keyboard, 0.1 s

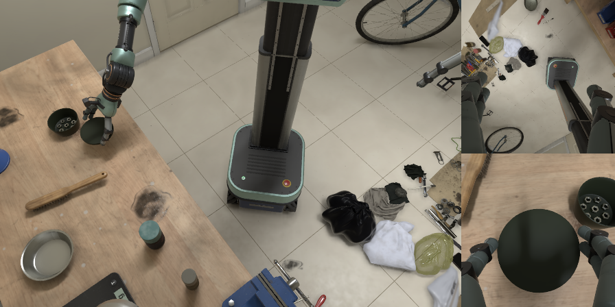R -470 989 691, -53 79 -31, -57 -5 82, 107, tips 0 -63 146, 12 60 147, -12 64 146. L 505 584 524, 0 100 0, -99 0 14, 126, tips 0 75 145, 12 -74 147, -12 -74 147. Camera 1948, 0 86 51, 100 0 0

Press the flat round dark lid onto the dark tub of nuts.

R> a11 r3 w5 x15
